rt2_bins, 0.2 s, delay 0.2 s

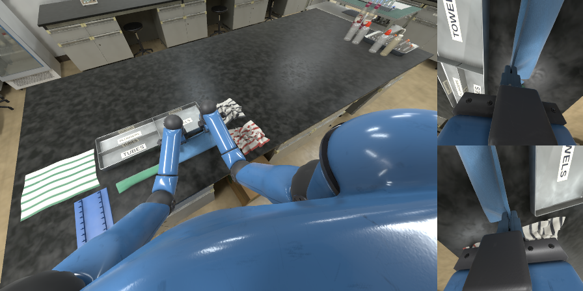R 609 -147 896, 22 3 -97, 96 14 23, 7. L 582 17 893, 22 4 -97, -97 -14 -22, 2. Base. Head -21 59. Camera 94 -25 1590, 48 -19 -86, -36 -93 0

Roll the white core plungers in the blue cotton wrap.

0 138 129 115 126 141 128 238 138 129 116 127 141 128 253 128 128 128 128 128
